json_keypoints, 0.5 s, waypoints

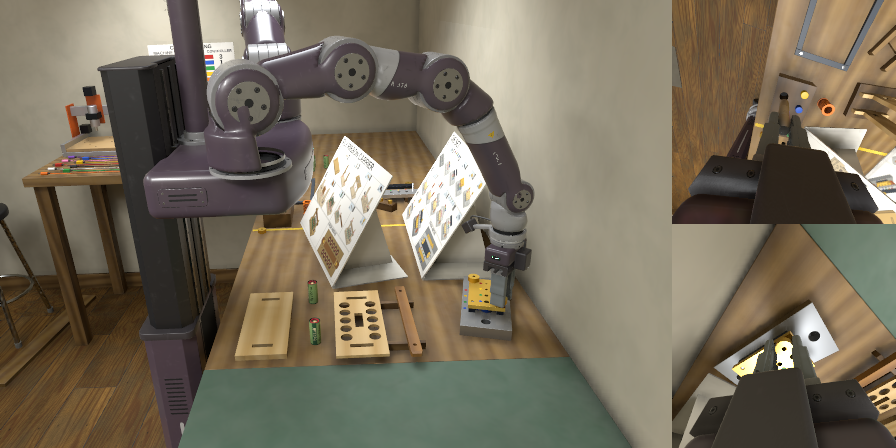R 525 -62 923, 0 0 -100, -64 -77 0, 25. L -3 605 1017, 1 0 -100, 100 9 1, 17. Base. Camera 188 -994 1488, 1 92 -39, 100 -2 -3
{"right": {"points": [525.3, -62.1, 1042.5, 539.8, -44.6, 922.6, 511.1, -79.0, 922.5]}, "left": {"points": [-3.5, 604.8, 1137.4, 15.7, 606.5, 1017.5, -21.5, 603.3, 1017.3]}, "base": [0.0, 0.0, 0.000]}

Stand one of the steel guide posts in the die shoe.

{"right": {"points": [525.3, -62.8, 1042.7, 534.8, -44.5, 922.8, 516.3, -79.8, 922.6]}, "left": {"points": [-3.3, 604.4, 1138.2, 11.5, 605.8, 1018.3, -16.9, 603.3, 1018.2]}, "base": [0.2, -0.2, 0.000]}
